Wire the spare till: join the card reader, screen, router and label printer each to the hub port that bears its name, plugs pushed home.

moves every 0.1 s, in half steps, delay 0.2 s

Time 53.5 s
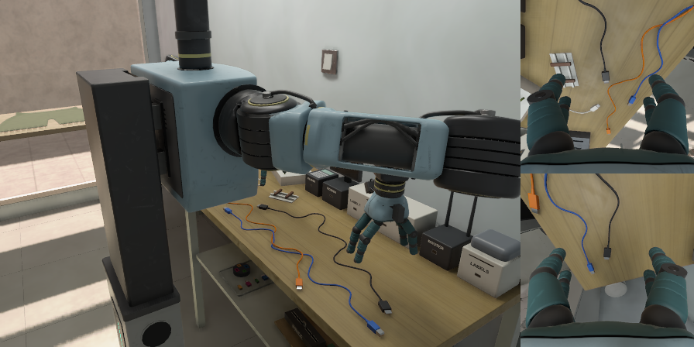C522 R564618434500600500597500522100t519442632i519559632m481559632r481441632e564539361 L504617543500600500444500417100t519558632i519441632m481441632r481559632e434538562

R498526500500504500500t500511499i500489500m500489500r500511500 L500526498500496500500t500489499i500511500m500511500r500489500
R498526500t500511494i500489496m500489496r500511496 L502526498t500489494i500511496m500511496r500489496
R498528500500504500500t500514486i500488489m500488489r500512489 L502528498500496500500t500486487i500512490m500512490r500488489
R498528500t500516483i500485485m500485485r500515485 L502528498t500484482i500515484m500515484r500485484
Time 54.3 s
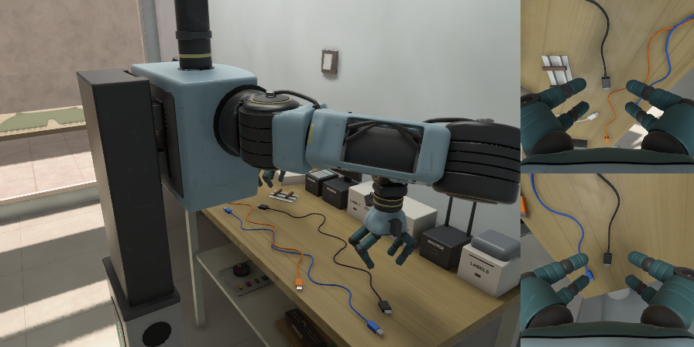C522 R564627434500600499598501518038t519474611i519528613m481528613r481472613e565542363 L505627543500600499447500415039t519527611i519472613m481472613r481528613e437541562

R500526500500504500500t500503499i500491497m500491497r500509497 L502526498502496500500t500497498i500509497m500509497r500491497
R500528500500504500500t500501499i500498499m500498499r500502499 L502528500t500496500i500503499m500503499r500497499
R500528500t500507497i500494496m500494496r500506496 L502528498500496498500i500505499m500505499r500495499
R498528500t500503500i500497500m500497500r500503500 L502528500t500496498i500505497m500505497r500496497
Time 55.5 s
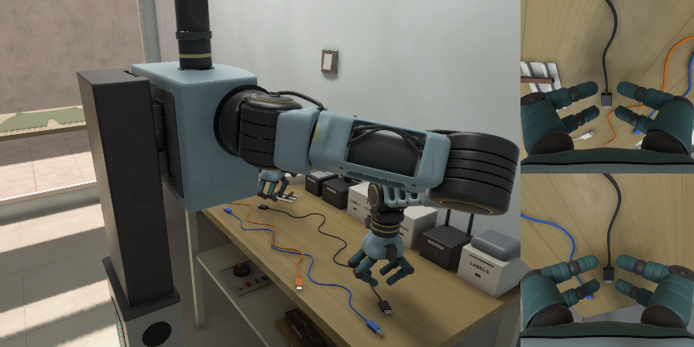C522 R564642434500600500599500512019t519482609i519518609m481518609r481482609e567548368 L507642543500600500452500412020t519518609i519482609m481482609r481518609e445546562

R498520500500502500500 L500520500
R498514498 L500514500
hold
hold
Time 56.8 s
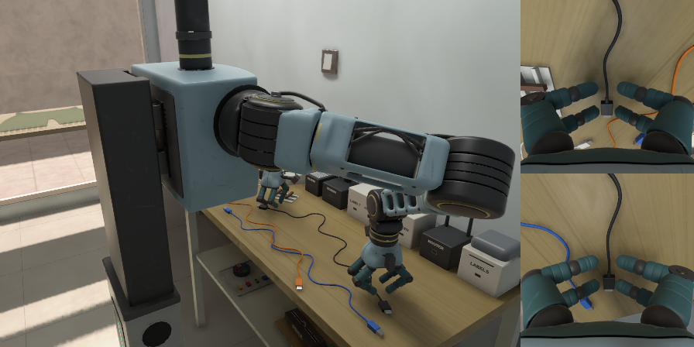C522 R564646434500600500599500511019t519482609i519518609m481518609r481482609e567550370 L507647543500600500453500412020t519518609i519482609m481482609r481518609e447547562

R502528500500502500500 L502528498
R500522500 L500524500
R500516500 L500518498
R498508500
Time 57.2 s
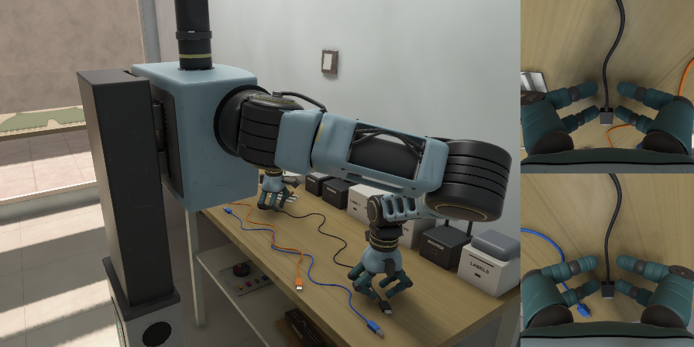C522 R565651435500600500599500510019t519482609i519518609m481518609r481482609e567552372 L508652543500600500454499411020t519518609i519482609m481482609r481518609e450549561

hold
hold
Lr500501500
hold
hold
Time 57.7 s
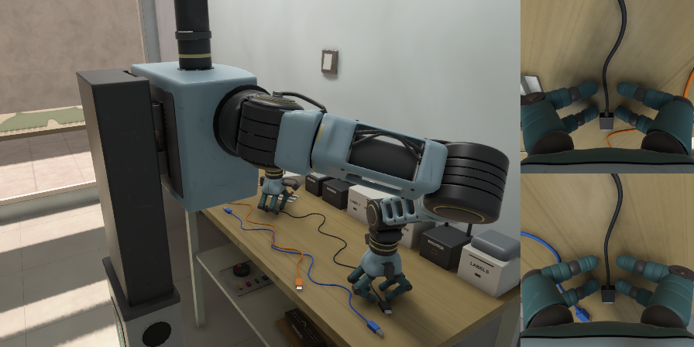C522 R564652435500600500599500510019t519482609i519518609m481518609r481482609e567553372 L508652543500600500454500411020t519518609i519482609m481482609r481518609e450550561

R498500500
R498502500
R498504500
Lm500500501
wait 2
R501500496t500505500i500495500m500495500r500505500 Lt500495500i500505500m500505500r500495500
hold
R499500496t500505500i500495500r500505500 Lt500495500m500505500
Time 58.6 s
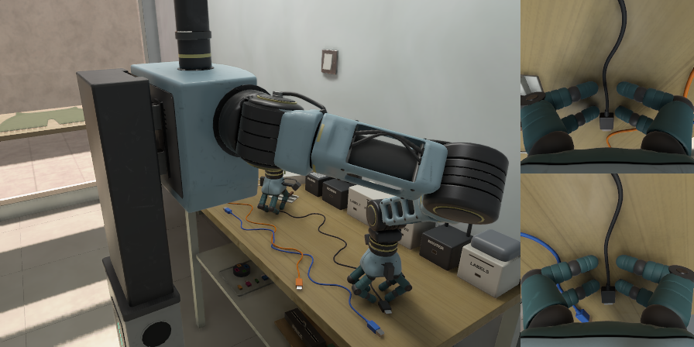C522 R565652435500600500599500510016t519484609i519516609m481516609r481484609e567553372 L508652543500600500454500411016t519516609i519484609m481484609r481517609e450550561

Rt500505500i500495500m500495500r500505500 Lt500495500i500505500m500505500r500495500
Rt500505500i500495500m500495500r500505500 Lt500495500i500505500m500505500r500495500
Rt500505500i500495500m500495500r500505500 Lt500495500m500505500
Rt500505500i500495500m500495500r500505500 Lt500495500i500505500m500505500r500495500
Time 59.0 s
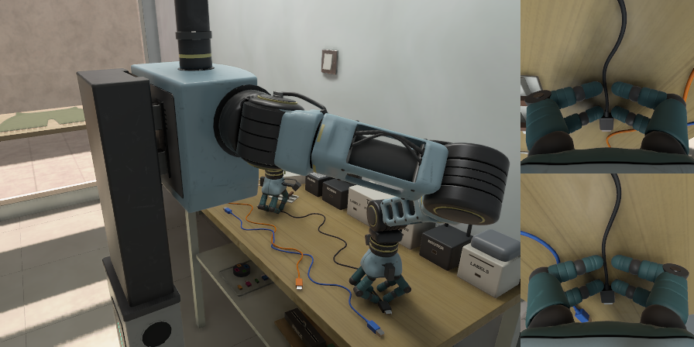C522 R564652434500600500599500510005t519490609i519511609m481511609r481489609e567553372 L508652543500600500454500411005t519510609i519489609m481489609r481512609e450550561

Rt500505500i500495500m500495500r500505500 Lt500495500i500505500m500505500r500495500
Rt500505500i500495500m500501500r500499500 L500500498t500495500m500499500r500501500
Rt500505500i500495500 Lt500495500i500505500r500501500
Rt500506499i500494499r500499499 Lt500495500i500505500
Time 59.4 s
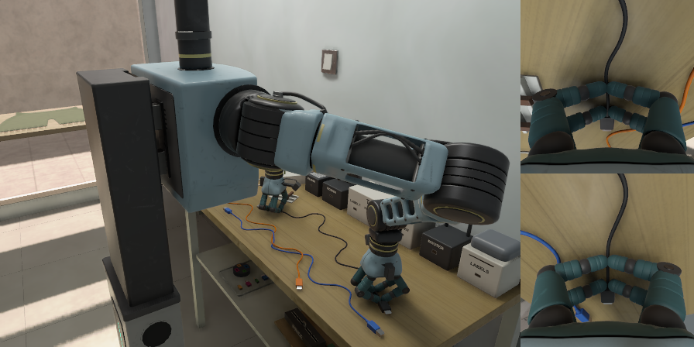C522 R564652434500600500599500510000t519494610i519507610m481509610r481492610e567553372 L508652543500600500454500411000t519506610i519492610m481492609r481509609e450550561

Rt500502498i500497498m500497499r500503499 Lt500499499i500502499m500502499r500498499
Rt500503496i500494495m500494497r500506497 Lt500497497i500505496m500505498r500495498
Rt500505495i500492494m500493496r500507496 L500504500t500496495i500507494m500507496r500493496
Rt500504497i500494496m500495498r500505498 Lt500496497i500506496m500505497r500495497
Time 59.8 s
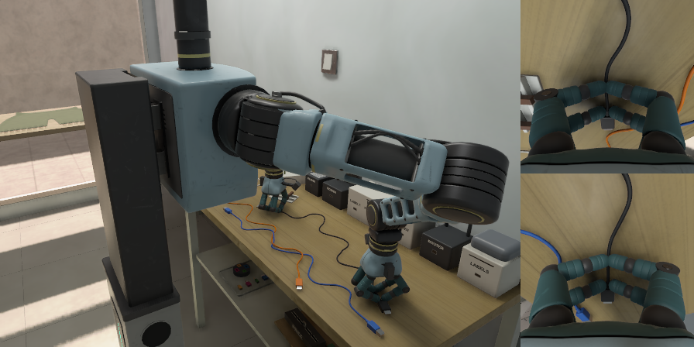C522 R564652434500600500599500510000t519495610i519507610m481508609r481493609e567553372 L508652543500600500454500411000t519505610i519492610m481492609r481509609e450550561

Rt500504497m500496498r500504498 L498502500502500500500
Li500505497m500504498
hold
R500498498 L498498500
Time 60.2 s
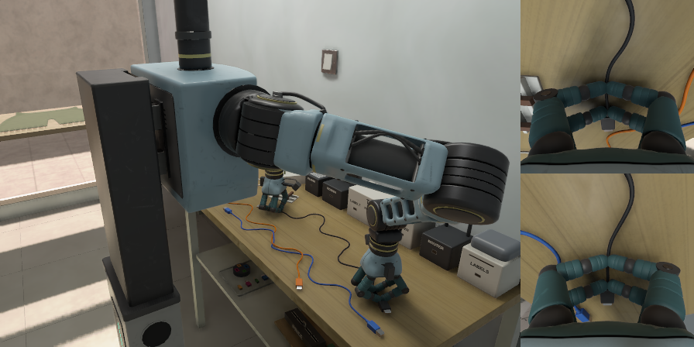C522 R564652434500600500599500510000t519495610i519507610m481507609r481493609e567553372 L508652543500600500454500411000t519505609i519493609m481492609r481508609e450550561

R500490500500496500500 L498490500500504500500
R500476500500490500500 L498478498500512500500
R500460502502472500500 L500462498500530500500
R499446506502456500500 L502452498500546500500
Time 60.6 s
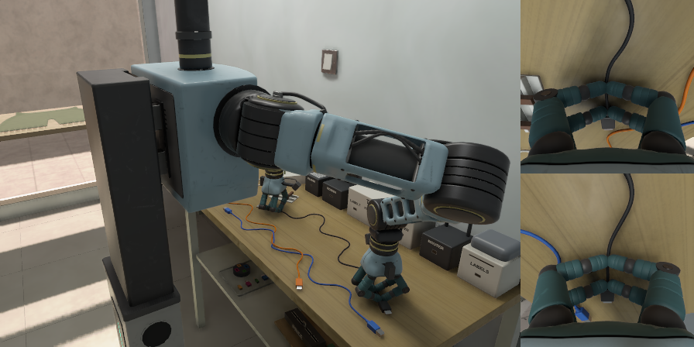C522 R565650435500600500599500514000t519495610i519507610m481507609r481493609e567552371 L508650543500600500450500413000t519505610i519492610m481492609r481508609e450549561

R499436512502442500500e503464497 L503444497500562500500e493472505
R502434519502436500500e506460501 L507440497500570500500
R504436530502432500500 L509440498500574502500
R506442538502430500500 L515440497500574502500
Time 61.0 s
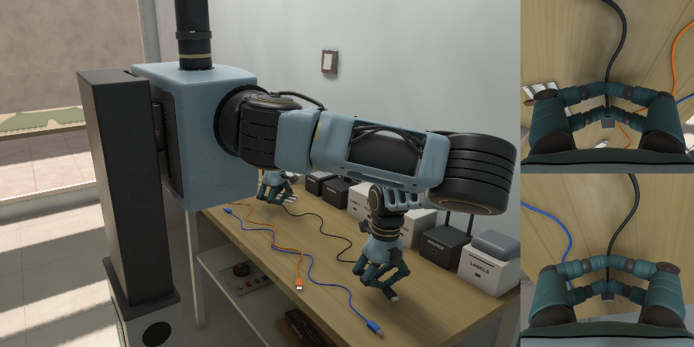C522 R565640436500600501591500542000t519495610i519507610m481507609r481493609e567546370 L509642543500600500426500433000t519505610i519492610m481492609r481508609e447545562

R508450549500430502500 L521442497500574502500
R508460557500430502500 L528446494500574500500
R508472565502432502500 L537456492502574500500
R509480570502432502500 L547468490502574500500e543484493
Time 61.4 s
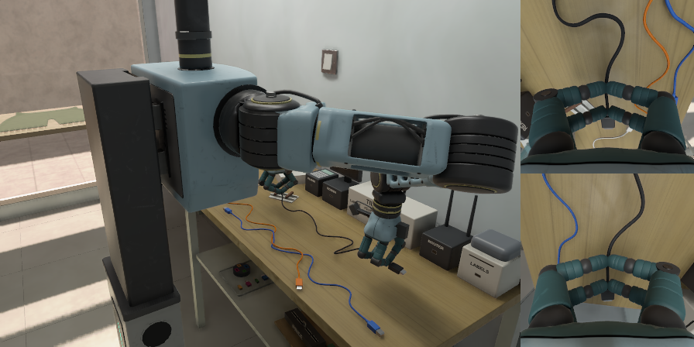C522 R566631444498600501566500575000t519495610i519507610m481507609r481493609e569542375 L512632542500600500404500472000t519505610i519492610m481492609r481508609e447541562

R511490570502432502500 L554484489502574500500e557488492
R513498571502430500500 L558498488500574500500e559494491
R515506569502430500500 L557510490500574500500e562504487
R515512569502430500500 L555520494500574500500e561510485
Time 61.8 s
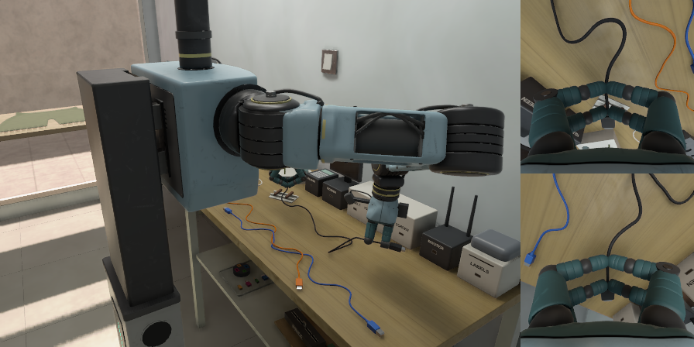C522 R568629457496600501530501596000t519495610i519507610m481507609r481493609e571542387 L521628541500600501401500517000t519505610i519492610m481492609r481508609e456539561

R516518567502432502500e496518573 L552526497500574500500
R519524564502432502500e492520572 L549532501500574498500
R524532559502430502500e488524573 L545538502500574498500
R526540551502432500500 L540542505500572498500
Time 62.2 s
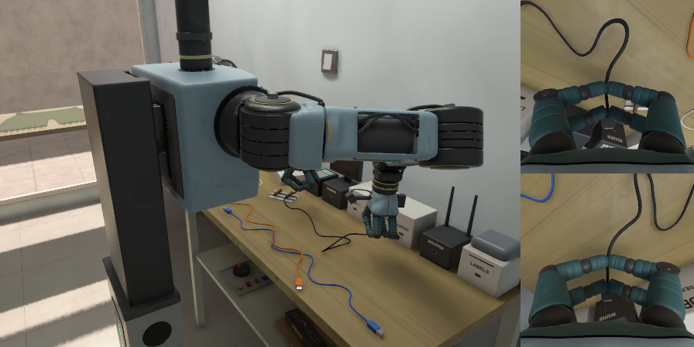C522 R572633470494600499483500599000t519495610i519507610m481507609r481493609e571545400 L532633540500600501422499562000t519505610i519492610m481492609r481508609e466541558

R526544541502440500500 L535544508500564498500
R526546532500452500500 L531542509502552498500
R522542521 L525538508502532498500
R517534514500488498500 L519532506
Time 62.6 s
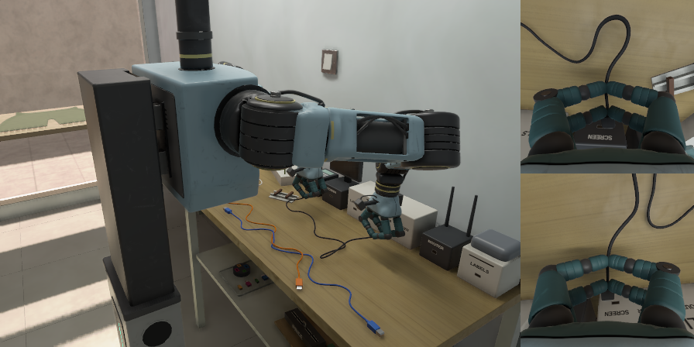C522 R577640478494600497450500587000t519495610i519507610m481507609r481493609e568551410 L538641542500600501450500586000t519505610i519492610m481492609r481508609e473546555

R509520504 L509520504
hold
hold
hold
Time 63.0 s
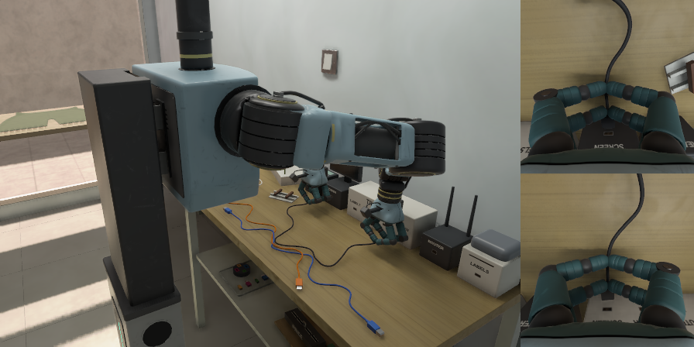C522 R579644479494600497448500585000t519495610i519507610m481507609r481493609e566554414 L540645543500600501453499588000t519505610i519492610m481492609r481508609e476549553

hold
R506500501512500492500 L503500503501502494500
R509502506521502486500 L507500504501504488500
R511502507524504483500 L509500504501504488500
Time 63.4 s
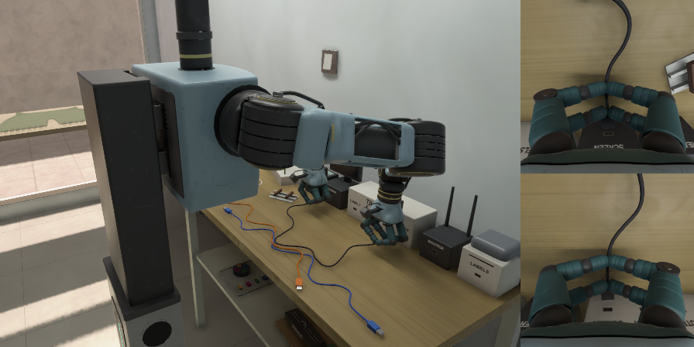C522 R579644479496600498448499585000t519495610i519507610m481507609r481493609e567554413 L541645543501600501453500588000t519505610i519492610m481492609r481508609e475549553

R509500506519504488500 L507498504502502490500
R505498503512502492500 L505498503
hold
hold
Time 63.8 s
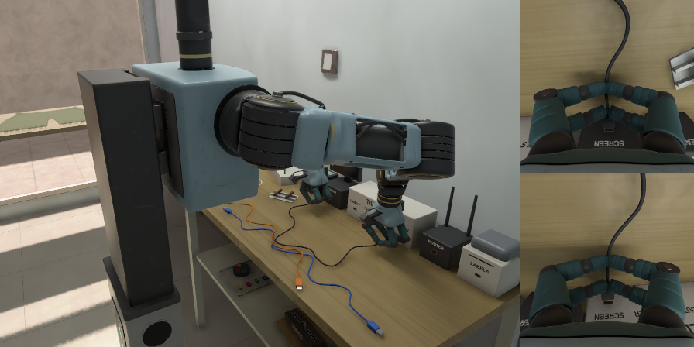C522 R581645481504599510449493586000t519495610i519507610m481507609r481493609e568554408 L542645544508600502454501589000t519505610i519492610m481492609r481508609e474549554

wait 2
R502500498 L500498498
R506500501 L504498501
R507500504 L508500502
R509498506 L509500504
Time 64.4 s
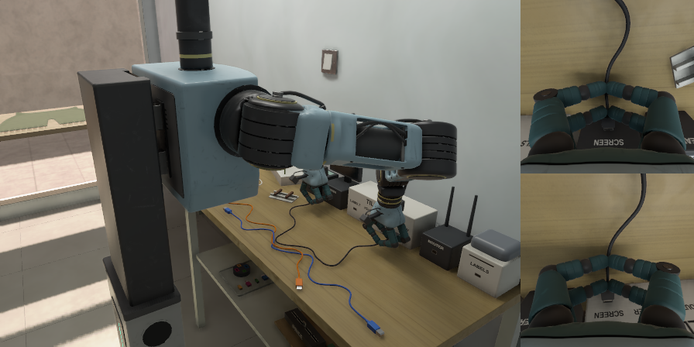C522 R582645481504599511449493586000t519495610i519507610m481507609r481493609e568554408 L543645544508600502454501589000t519505610i519492610m481492609r481508609e474549554

R513498507 L513500507
R517500508 L514498511
R517500508 L514498509
R517498508 L512498509
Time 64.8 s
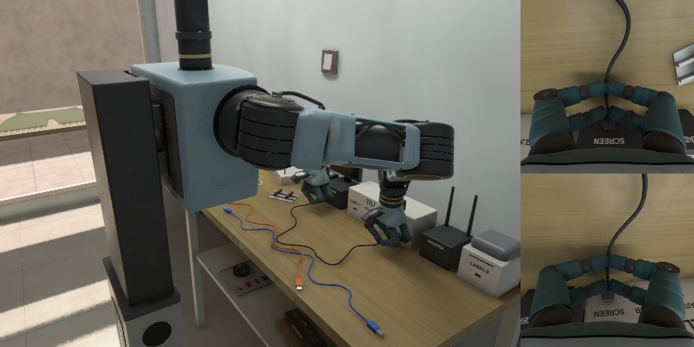C522 R583644482504599511449493586000t519495610i519507610m481507609r481493609e568554410 L544645545508600502454502589000t519505610i519492610m481492609r481508609e476550553

L509500504
R509500504
L507500506
hold
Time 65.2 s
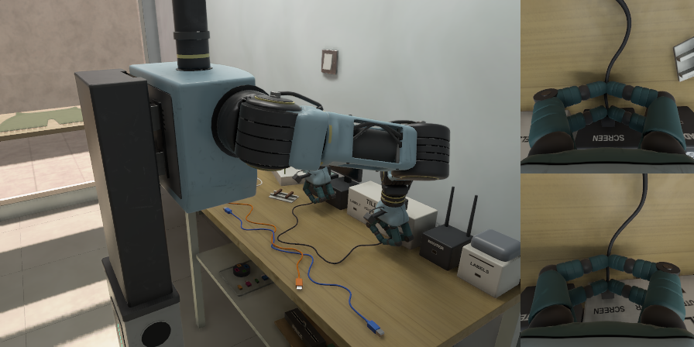C522 R584644483504599511449493586000t519495610i519507610m481507609r481493609e567555411 L545645546508600502454501589000t519505610i519492610m481492609r481508609e476550552

hold
hold
R504500501 L502500502
R500500498 L498500500
R498500498 L498500500
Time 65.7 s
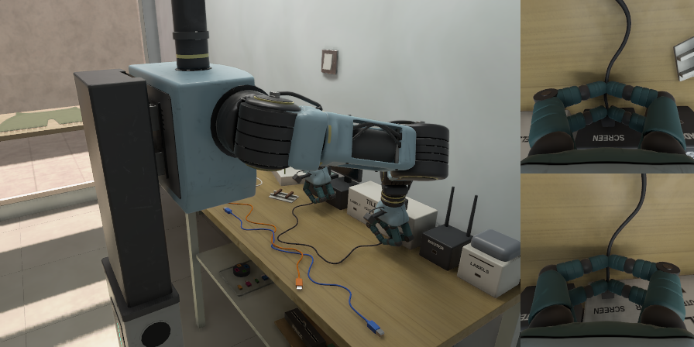C522 R584644483504599511449493586000t519495610i519507610m481507609r481493609e567555410 L545645546508600502454501589000t519505610i519492610m481492609r481508609e476550552

hold
hold
hold
Rt500502498i500496497m500498498r500502499 Lt500498498i500504497m500503498r500498498
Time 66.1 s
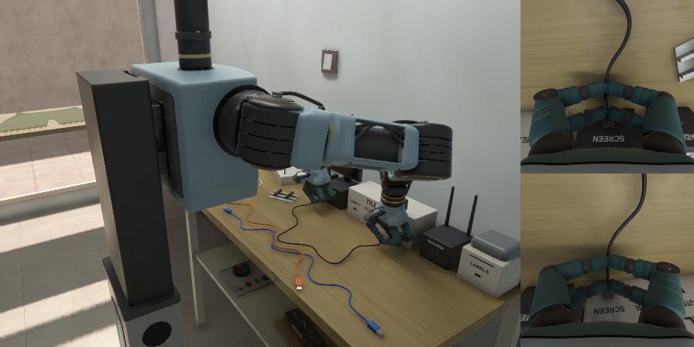C522 R584644483504599511449493586000t519495610i519507610m481507609r481494608e568555410 L545645546508600502454502589000t519505610i519492610m481492609r481508609e476550553

Rt500496499i500502498m500503499r500497500 Lt500504499i500498498m500498499r500503499
Rt500490499i500508499m500509500r500491500 Lt500511499i500492499m500492500r500508500
Rt500488500i500511500m500510501r500489501 L498500500t500512500i500490500m500490500r500510501
Rm500510501r500488501 Lm500491500r500510501
Rm500509502 Lm500495500r500509501
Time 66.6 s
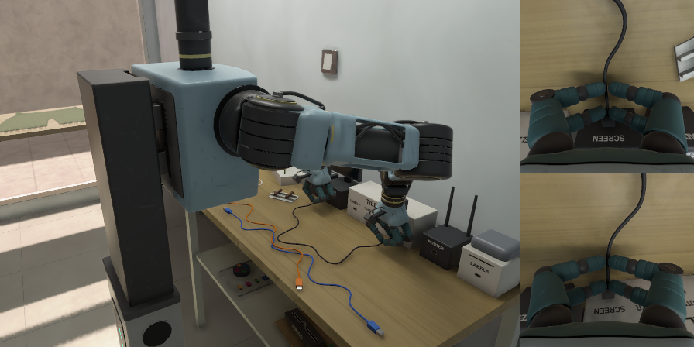C522 R584645482504599511449493586010t519487609i519513609m481512608r481488608e568555410 L545645546508600502454502589010t519513609i519487609m481487609r481512608e476550553

Rm500508501r500497500 Lt500502500r500506501
Rm500503501 L498498500r500501500
Rm500499500r500501500 Lr500498500
hold
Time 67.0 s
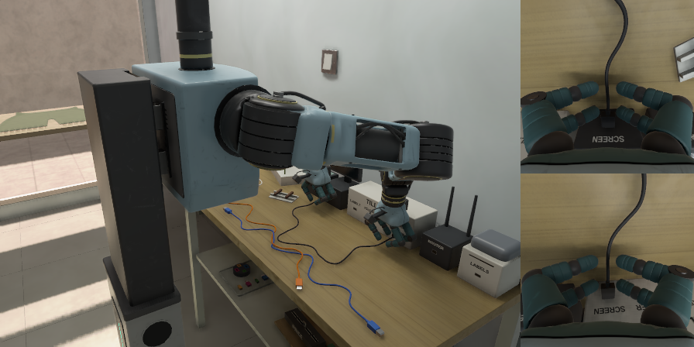C522 R584645483504599511449493586020t519482609i519518610m481521609r481481609e568555410 L545645546508600502454502589019t519518609i519482609m481482609r481520609e476550553

hold
hold
R493492496e502490502 L494490499
R483478492 L486476497
R467466484498514500500 L464456498500486500500
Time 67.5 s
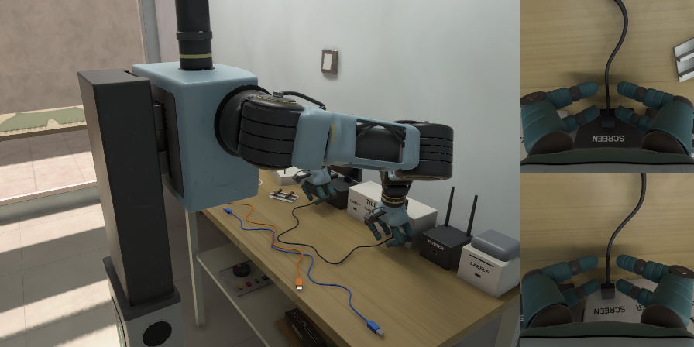C522 R584644482504599511449493586020t519482609i519518610m481519609r481482609e568554410 L545645546508600502454502589020t519518609i519482609m481482609r481518609e475550553

R446460476498538502500 L433442499500460502500e444456531
R427464467498564502500 L398442506498434502500e418454537
R416472463497580503500 L377452511497420503500
R410480462497586503500 L363466519497412503500
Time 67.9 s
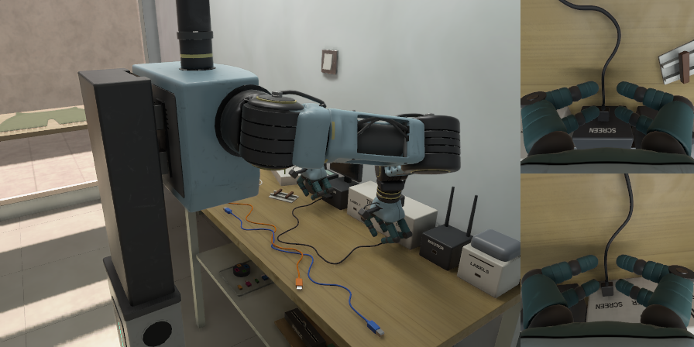C522 R576639479506599509466493594020t519482609i519518610m481518609r481482609e570549406 L535636546507600504438501579020t519518609i519482609m481482609r481518609e466543558

R408486461495588505500 L359478526497410503500
R408490461497590505500e501498494 L361488537495408503500
R406492461497590505500e500500498 L361496543495408503500
R407496459499590506500 L362500549495408503500
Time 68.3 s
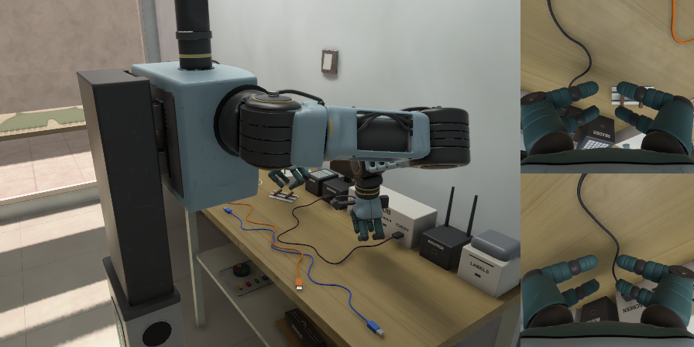C522 R561636473507600504518495598020t519482609i519518610m481518609r481482609e570547403 L512632551504600505407502537020t519518609i519482609m481482609r481518609e443540562

R407500459499590506500 L363504554497408503500
R409502459499590506500 L365506556497408503500
R409504459501590506500 L366510558498410502500
R411510460501588506500e494532499 L368514561498410502500
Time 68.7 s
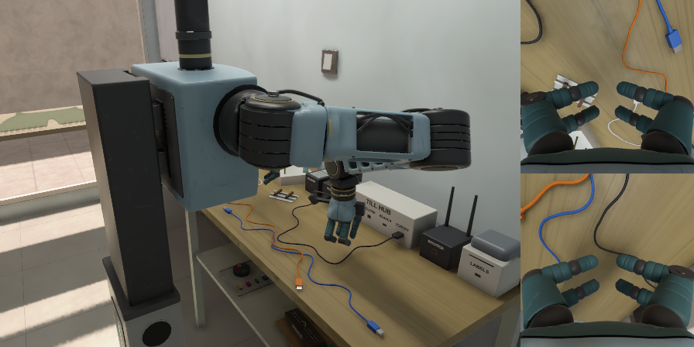C522 R546635467506600500561496579020t519482609i519518610m481518609r481482609e570549402 L491632559502600503401502489020t519518609i519482609m481482609r481518609e419542558

R411518460503588505500e492538500 L370522561498410502500
R416528463503588505500e490544500 L376534559498410502500
R423540467503586505500 L388552551498414500500
R443546473503572505500 L413560540498426500500e484490490
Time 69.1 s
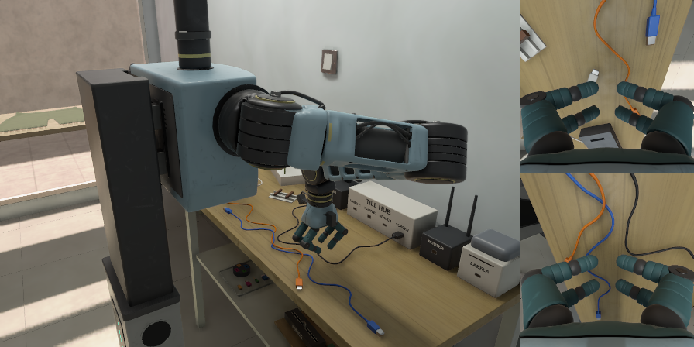C522 R529638459502600499595498531020t519482609i519518610m481518609r481482609e569556402 L466636571500600501425501433020t519518609i519482609m481482609r481518609e402544549

R465544482502552502500 L445556525500448500500e507492506
R484534490502530502500 L473540510500470500500e515492514
L491522502
hold
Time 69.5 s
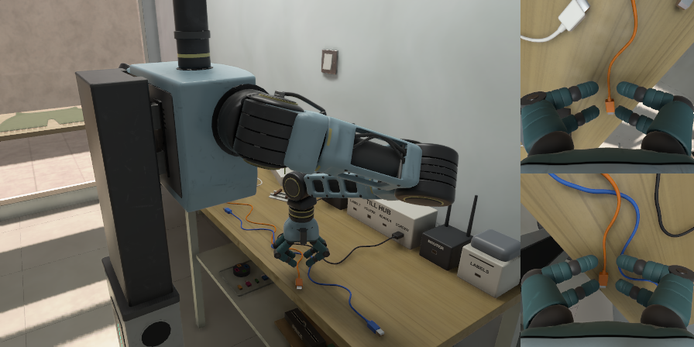C522 R521646456500600500600500495020t519482609i519518610m481518609r481482609e567564401 L454646577500600500454500411020t519518609i519482609m481482609r481518609e401543548

hold
hold
R498500498
R500504498t500501499i500498499m500499499r500501499 L501502496500502500500
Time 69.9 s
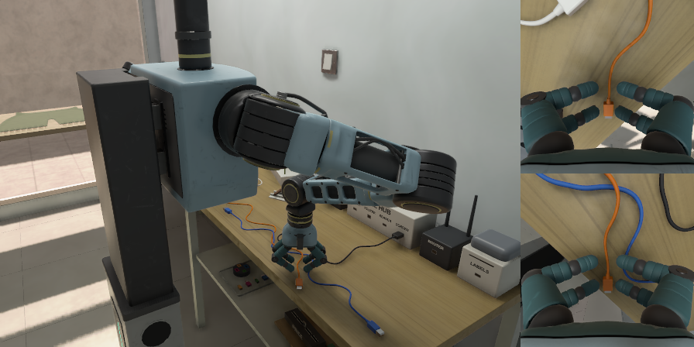C522 R521647456500600500600500494020t519482609i519518610m481518609r481482609e566565401 L454647577500600500455500410020t519518609i519482609m481482609r481518609e402543549

R501512496500502500500t500503498i500495497m500496498r500504498 L502510492500508500500
R501520496t500501499i500499499m500499499r500501499 L502518490500510500500
R499526494t500502499i500497498m500497499r500503499 L502522492502510500500
R499526496t500501501i500499501m500498501r500502501 L501522494502508500500
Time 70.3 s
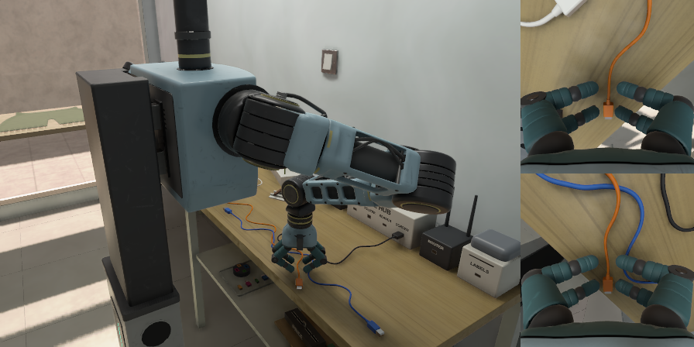C522 R521648456500600500600500493016t519484608i519516608m481517608r481483608e566565400 L454648576500600500453500412020t519518609i519482609m481482609r481518609e403543549

R499520496t500501500i500498500m500499500r500501500 L501518494
R500512498t500502499i500496498m500496498r500504498
Rt500501500i500499500m500499500r500501500 L499504496
Rt500502499i500498499m500497499r500503499 L498500498
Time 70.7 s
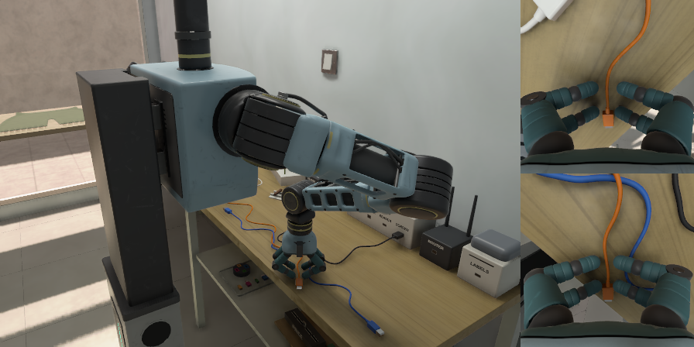C522 R521652455500600500600500493013t519485608i519514608m481515608r481485608e565567401 L454652576500600500449500414020t519518609i519482609m481482609r481518609e405544551

R498500498t500500501i500502502m500501502r500499502
hold
Li500499500
Rt500499501
R500502498t500499501
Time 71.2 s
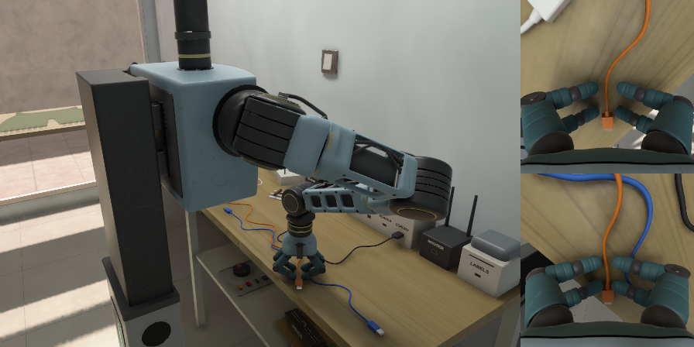C522 R521652455500600500600500493012t519486609i519514609m481514609r481486609e565568401 L454652576500600500449500414020t519518609i519482609m481482609r481518609e405544551

Rm500502501r500498501
Ri500502501
Rt500499501
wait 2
Ri500501501
Rt500499501r500498501
Ri500501502m500502502
Rt500498502
Rr500499502
Lt500500501
Ri500502501
Rt500505501i500496501m500496501r500505501 Lt500495500i500505500m500505500r500495500
R500502498t500505500i500495500m500495500r500505500
Rt500506500r500506500 Lt500495500i500505500m500505500r500495500
Rt500506499i500494499m500494499r500506499 Lt500495500i500505500m500505500r500495500
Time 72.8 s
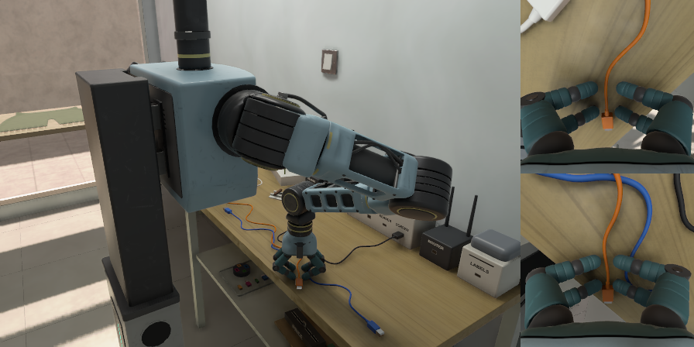C522 R521652455500600500600500493008t519489610i519512610m481513610r481488610e565567400 L454652576500600500449500414014t519514609i519485609m481485609r481515609e405544551

Rt500505500i500495500m500495500r500505500 Lt500495500i500505500m500505500r500495500
Rt500505500i500495500m500495500r500505500 Lt500495500i500505500m500505500r500495500
Rt500505500i500495500m500501500r500500499 Lt500495500i500505500m500505500r500495500
Rt500506499i500494499m500501499r500500499 Lt500495500i500505500m500505500r500495500
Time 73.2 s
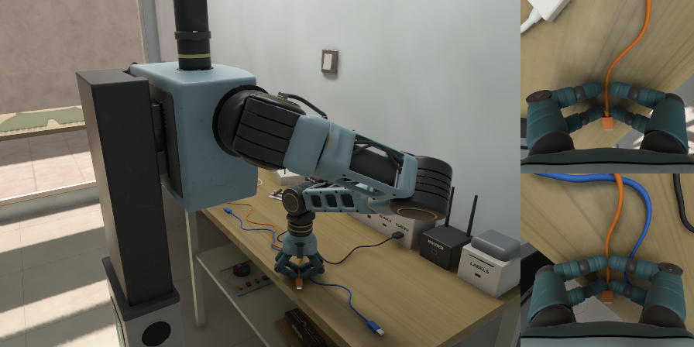C522 R521652456500600500600500493000t519493610i519508610m481509610r481492610e565567400 L454652576500600500449500414004t519509609i519489609m481490609r481510609e405544551

Rt500502498i500497498m500497498r500503498 Lt500495500i500505500m500499500r500501500
Rt500503497i500494496m500494497r500506497 Lt500495500i500505500m500499500r500501500
Rt500503496i500494495m500493497r500506497 Lt500494499i500506499
Lt500498498i500502498m500502498r500498498
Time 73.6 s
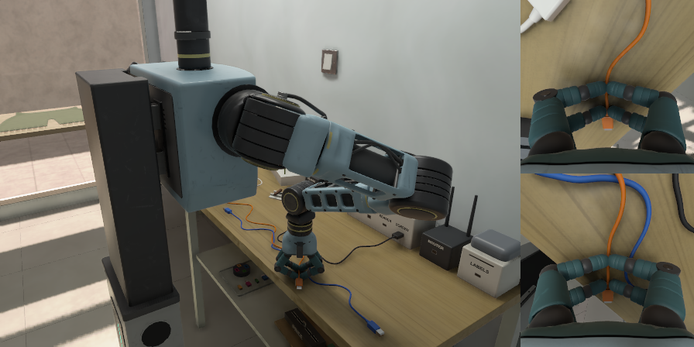C522 R521652456500600500600500493000t519494610i519508610m481509609r481492609e565567400 L454652576500600500449500414000t519505610i519492610m481491610r481509610e405544551

Rt500504497 Lt500497497i500505496m500506497r500494497
R498502498 Lt500496495i500507494m500507496r500493496
Lt500496497i500506496m500505497r500495497
hold
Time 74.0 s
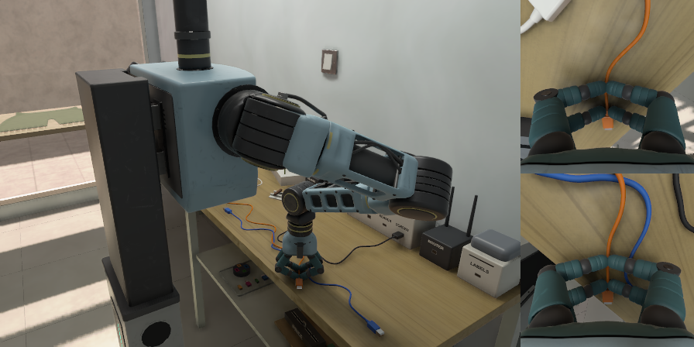C522 R521652456500600500600500493000t519494610i519508610m481508610r481493609e565567400 L454652576500600500449500414000t519505610i519492610m481492609r481508609e405544551

hold
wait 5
R501488496500496500500 L501486496500504500500
R503472497500490500500 L505468495500510500500
R514448493500474500500e518456494 L520438486500526500500
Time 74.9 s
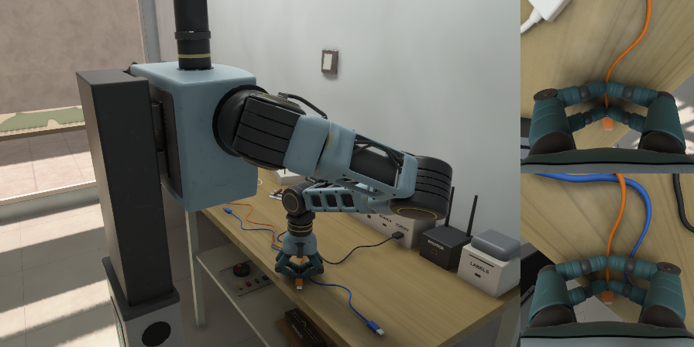C522 R521652455500600500600500493000t519494610i519508610m481508610r481493610e565567400 L454652576500600500449500414000t519505610i519492610m481492609r481507609e405543551

R528430486500454500500 L537416471500544500500
R552424477500438500500 L566410453500560500500
R572428471500430500500 L590418438500570500500
R589440467500428500500 L609436426500574500500
